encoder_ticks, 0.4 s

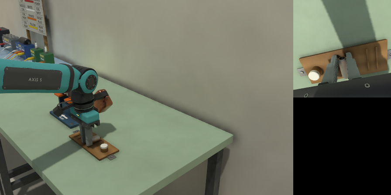R joints -38 -5 114 0 71 14, 474 325 26, -1 0 -100, -41 91 0, 19. Camera 403 -574 571, 28 87 -40, 95 -31 -1
1614,1989,3347,2049,2859,2209,19

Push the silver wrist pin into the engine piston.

1601,1974,3277,2049,2943,2222,0
